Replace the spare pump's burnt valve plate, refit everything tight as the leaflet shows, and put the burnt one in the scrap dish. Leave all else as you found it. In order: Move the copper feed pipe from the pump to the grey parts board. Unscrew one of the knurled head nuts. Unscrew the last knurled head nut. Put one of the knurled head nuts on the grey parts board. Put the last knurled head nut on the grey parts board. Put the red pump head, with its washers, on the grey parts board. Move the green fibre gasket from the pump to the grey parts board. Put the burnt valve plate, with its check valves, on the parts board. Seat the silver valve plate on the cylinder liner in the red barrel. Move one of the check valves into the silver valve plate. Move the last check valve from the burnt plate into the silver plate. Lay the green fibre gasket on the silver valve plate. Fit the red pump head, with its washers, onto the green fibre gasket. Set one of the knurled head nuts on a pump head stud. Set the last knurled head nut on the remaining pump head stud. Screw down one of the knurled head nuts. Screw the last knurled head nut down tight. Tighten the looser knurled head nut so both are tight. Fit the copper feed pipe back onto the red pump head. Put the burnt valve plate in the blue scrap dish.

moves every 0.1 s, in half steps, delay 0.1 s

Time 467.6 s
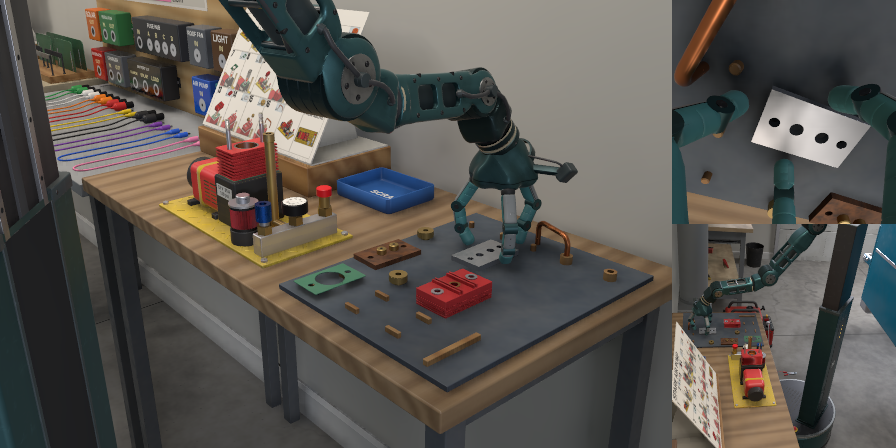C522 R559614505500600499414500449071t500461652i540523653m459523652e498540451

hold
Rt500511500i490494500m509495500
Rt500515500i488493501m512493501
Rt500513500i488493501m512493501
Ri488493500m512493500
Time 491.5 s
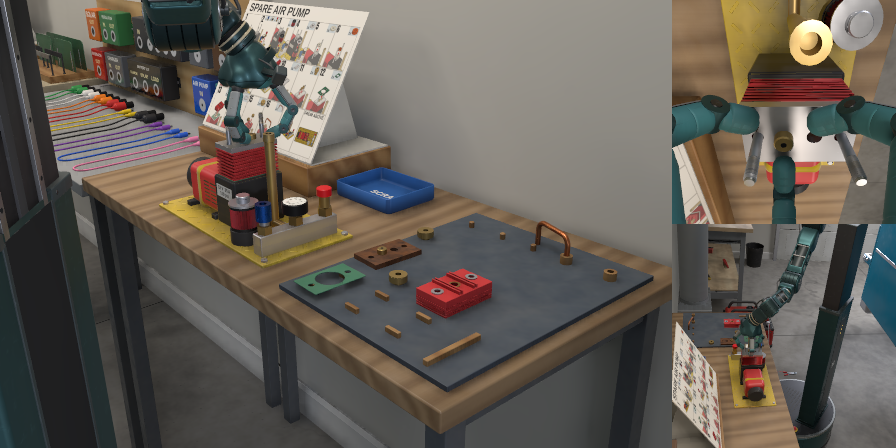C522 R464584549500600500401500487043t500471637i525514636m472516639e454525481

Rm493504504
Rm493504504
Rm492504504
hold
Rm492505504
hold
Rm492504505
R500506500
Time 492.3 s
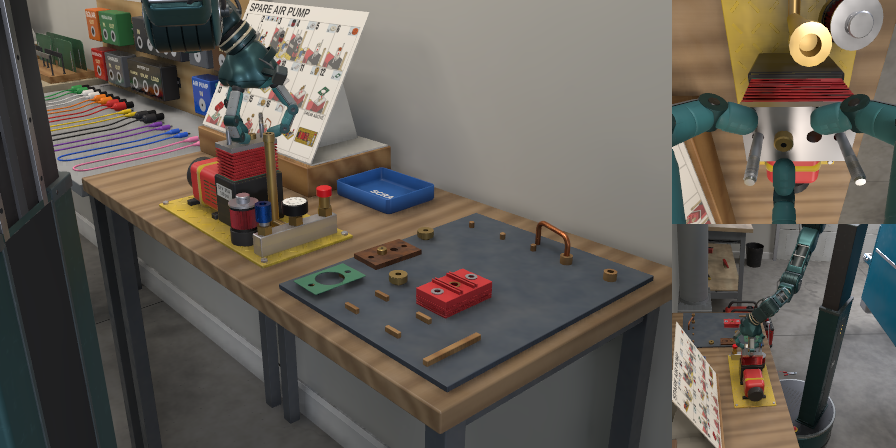C522 R464584549499600501401500487046t500471636i526515636m470517640e455525481

R500502500
R498496501m493504504
R497490499
R500480500m501499499
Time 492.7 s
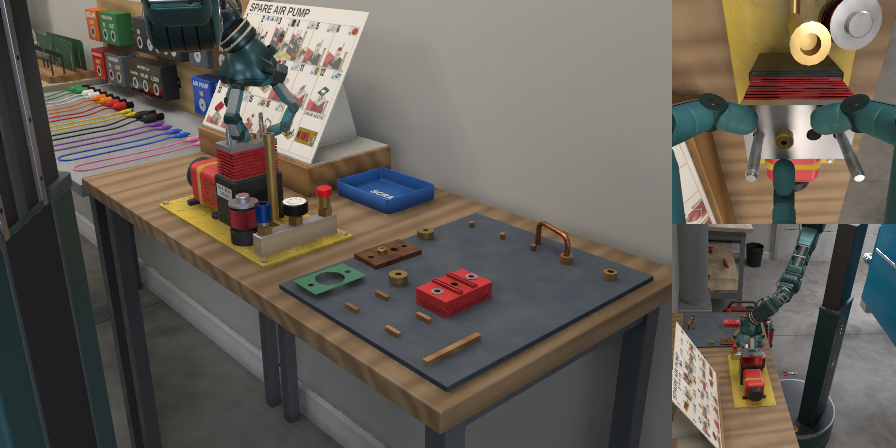C522 R464583549499600500401499486050t500471636i526515636m464521644e454525481

R499468498m507496494
R501460497m508495493
R501474497m507496494
R500492500m505497497
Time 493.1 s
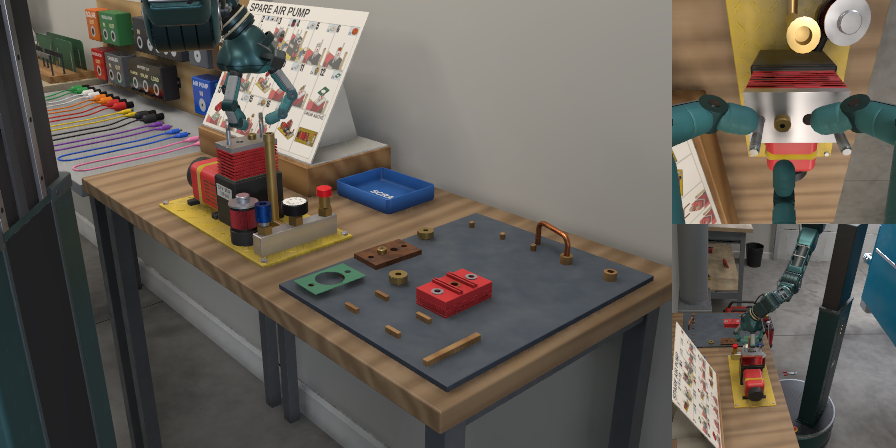C522 R464576548500600500401500486046t500471636i526515636m470517638e454525481

hold
hold
R500480500t500499500i499499500m502499500
R505464496t500502500
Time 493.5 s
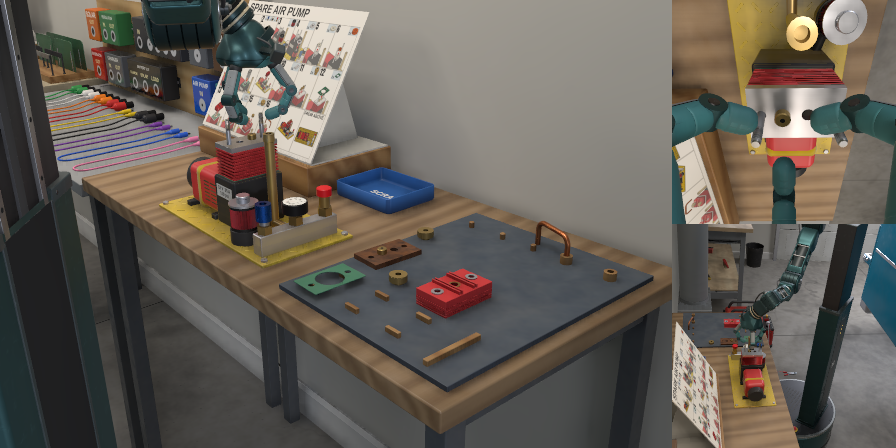C522 R464576549500600500401500486043t500470636i526515636m474515636e454525481

R524468478t500505499i496497498m504498498
R548482458t500502499i498499499m502499499
R566496442500502500500t500499500i500500501m500500501
R574502435t500498501m499501501
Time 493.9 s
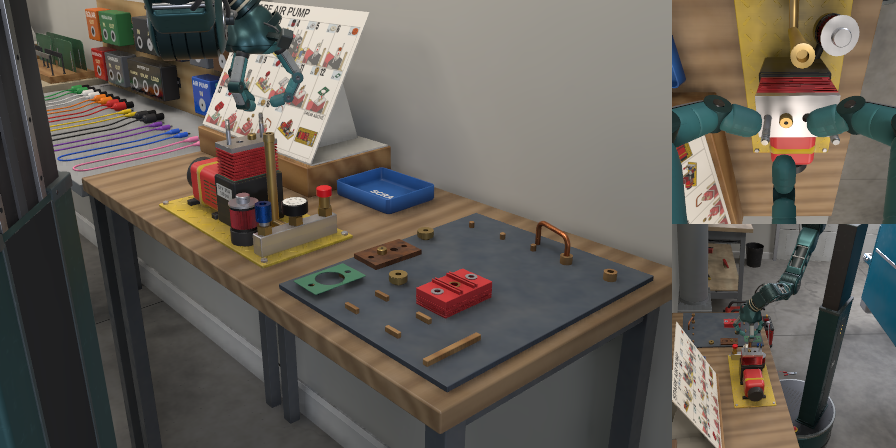C522 R471570543500600500401500487037t500473635i523513635m477513635e459532475

R575508432
R574512435499502498500
R573524437
R567538441
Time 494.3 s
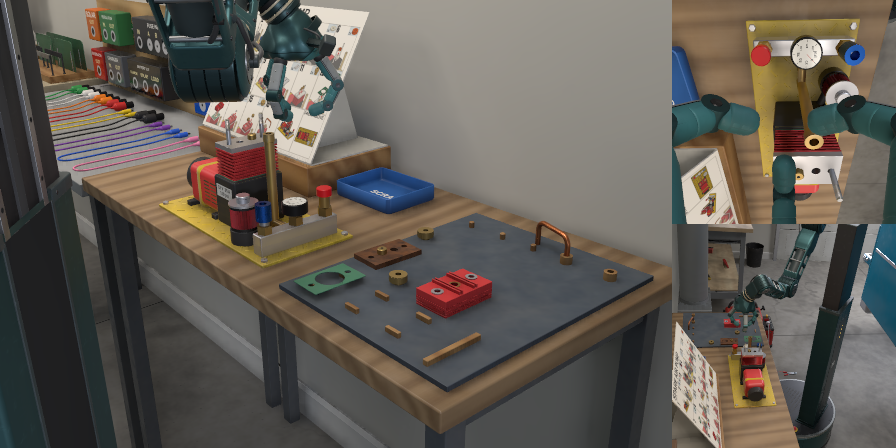C522 R487572528500600501401500488039t500472637i524514637m476514636e466541463

R560556445498502501500
R556568451
R551574455
R549576457
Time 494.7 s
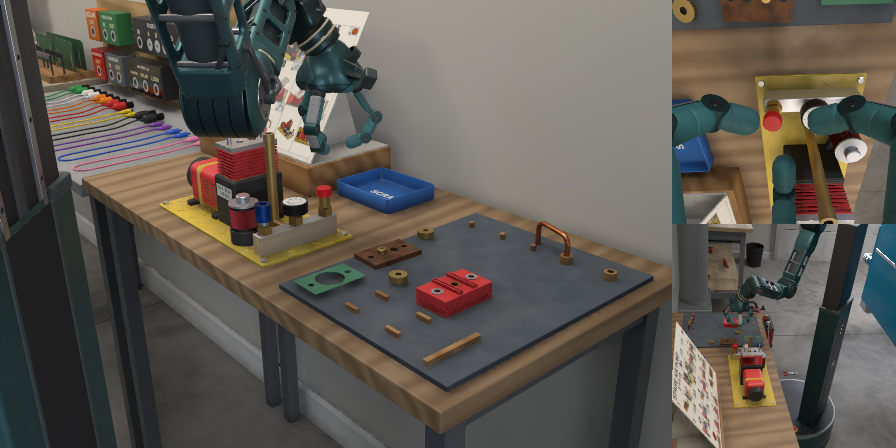C522 R500585516499600500401499489039t500472637i524514637m476514636e470548451

R548576458501502497500
R549576457
R549576455500502500500
R546572458
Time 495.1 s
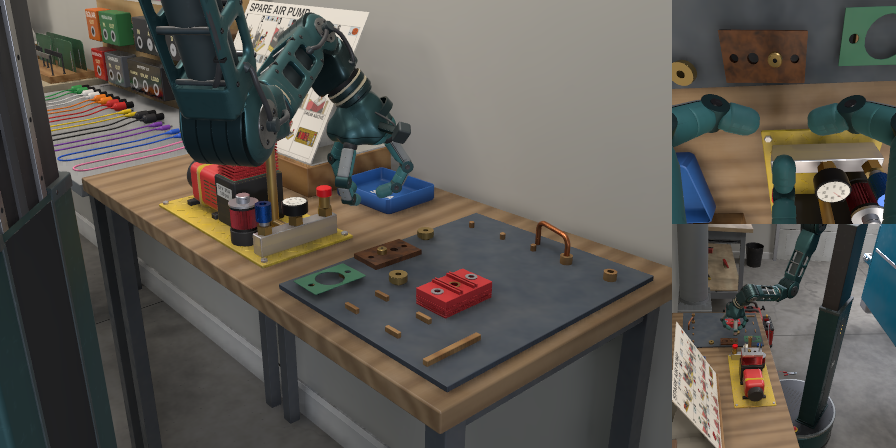C522 R511602507500600500400500490039t500472637i524514637m476514636e472552442

R528544475
hold
R500500500
hold
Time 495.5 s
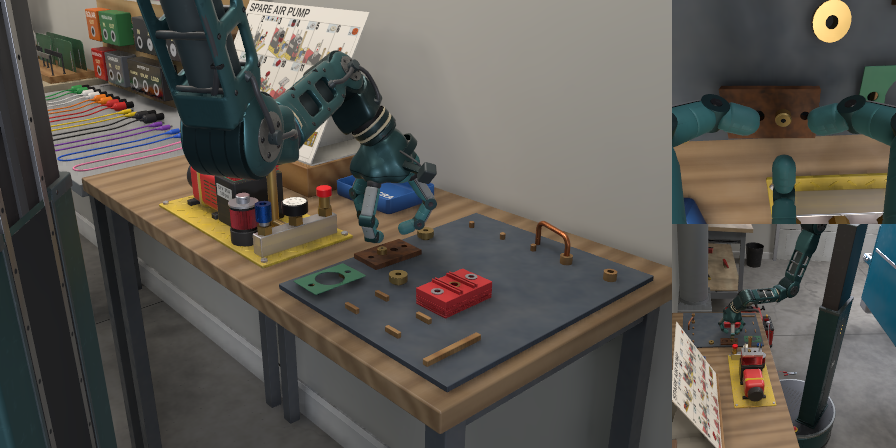C522 R515609502499600500400499491039t500472637i524514637m476514636e473552440

R498502501
R500518500
R500532500
R501528502
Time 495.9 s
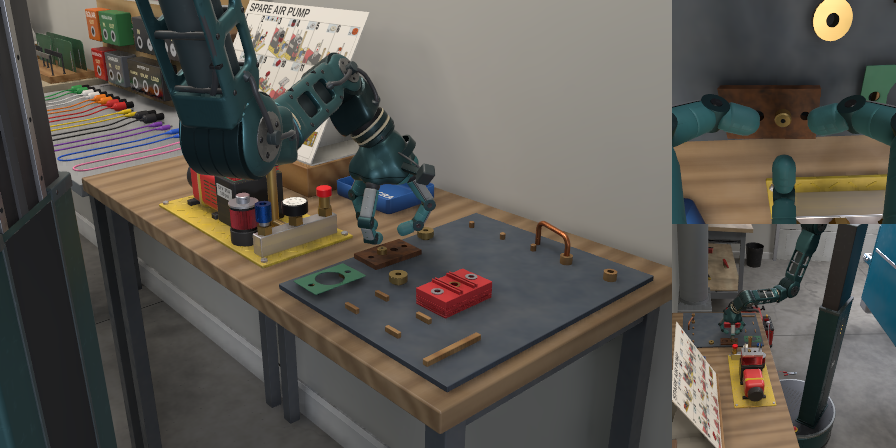C522 R515612502500600500400500491039t500472637i524514637m476514636e473552440

R501520502
R500514500
R500512500
R500512500
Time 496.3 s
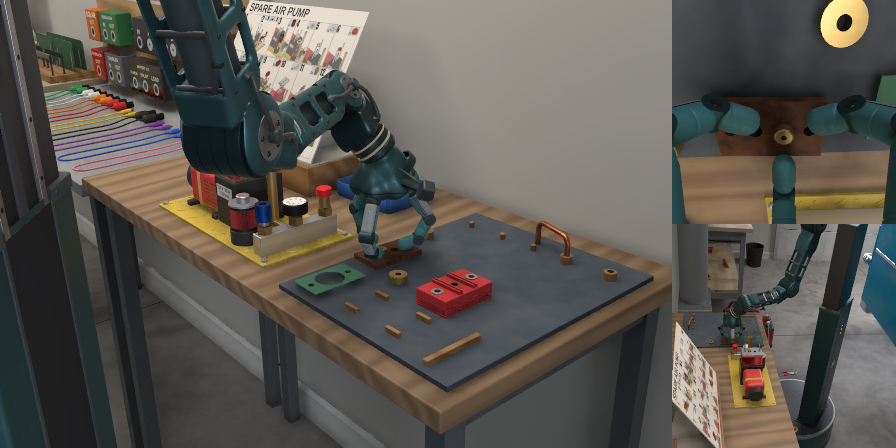C522 R515616502500600500400500491039t500472637i524514637m476514636e473552440

R500512500
hold
hold
Rt500503500i498499500m502499500
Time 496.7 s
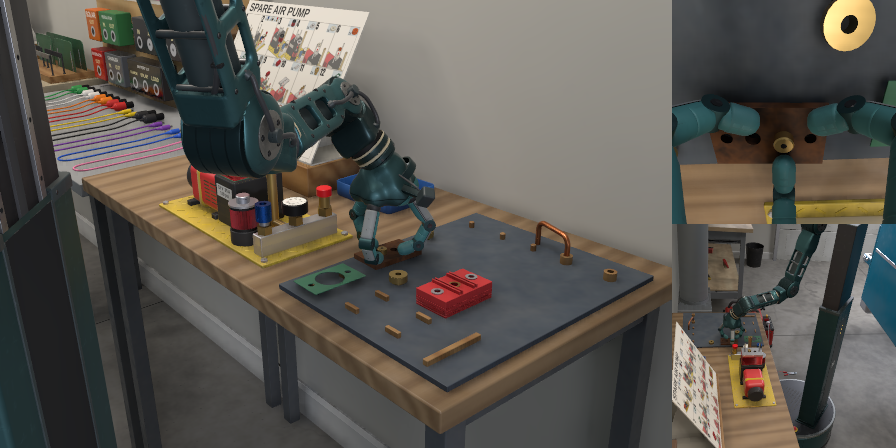C522 R515618502500600500400500491039t500472636i524514636m476514636e473552440

Rt500506500i496498500m504498500
hold
Ri496498500m504498500
Rt500502500i496498500m504498500
Rt500502500i496498500m504498500
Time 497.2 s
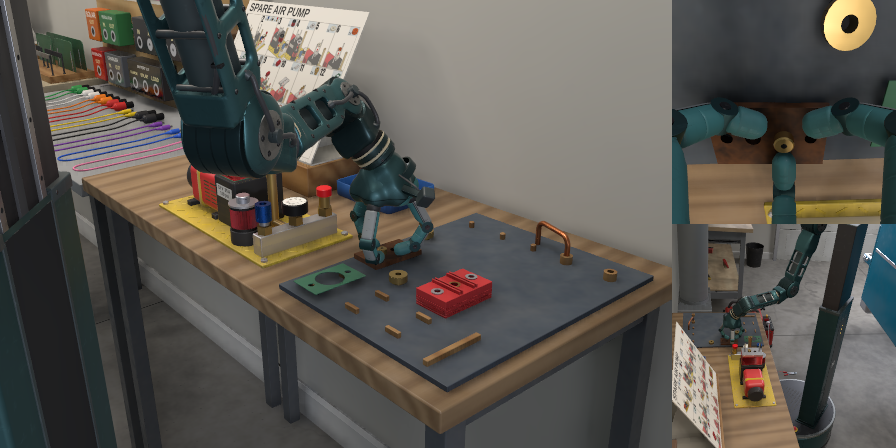C522 R515618502500600500400500491029t500478636i520511636m480512636e473552440

Rt500503500i496498500m504498500
Rt500503500i496498500m504498500
Rt500503500i496498500m499500500
Rt500504500i496498500
